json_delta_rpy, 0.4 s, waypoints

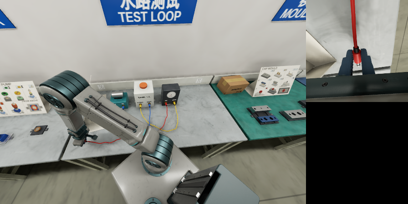R 501 294 66, 24 23 -94, -72 70 -1, 14. Base. Head -42 50. Camera -20 99 805, 48 -43 -76, -67 -74 0

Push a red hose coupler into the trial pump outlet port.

{"arm": {"position": {"x": 7.6, "y": -103.9, "z": 9.7}, "rotation": {"roll": 1.0, "pitch": -0.7, "yaw": -28.9}, "grip": 0.00}, "base": {"forward": -0.2, "left": 0.0, "turn_left": 0.0}, "head": {"pan": 0.1, "tilt": 0.0}}
